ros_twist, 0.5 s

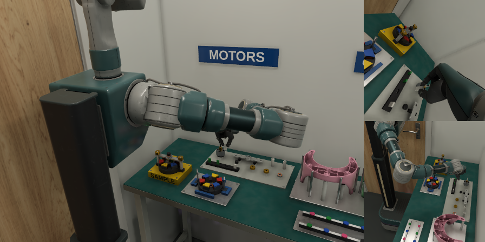R 547 -146 108, 25 4 -97, 5 100 5, 1, tips 15 34 124, 16 56 126, 6 43 67, -10 40 59, -21 40 54. Base. Camera -541 -541 737, 80 44 -41, 46 -89 -7

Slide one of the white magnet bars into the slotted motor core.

twist: {linear: {x: 0.146, y: 0.081, z: 0.001}, angular: {x: -0.01, y: 0.00, z: -0.03}}
gripper: {position: 0.000}
thumb: {thumb_x: 0.000, thumb_y: 0.000, thumb_z: 0.000}
index: {index_x: 0.000, index_y: 0.000, index_z: 0.000}
middle: {middle_x: 0.000, middle_y: 0.000, middle_z: -0.003}
ring: {ring_x: 0.000, ring_y: 0.001, ring_z: -0.002}
little: {little_x: -0.001, little_y: 0.002, little_z: -0.004}
cmd_vel: {linear: {x: 0.000, y: 0.000}, angular: {z: 0.000}}
